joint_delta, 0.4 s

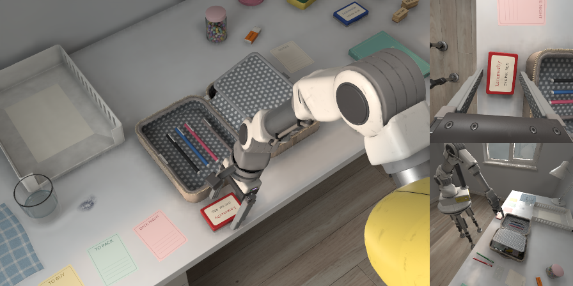R joints -38 48 7 103 26 26 68, 346 403 21, -11 27 -96, 74 66 10, 73. Torso joints 239. Camera -240 281 1036, 59 14 -79, 17 -98 -4

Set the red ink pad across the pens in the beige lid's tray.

R501503501499501498498477
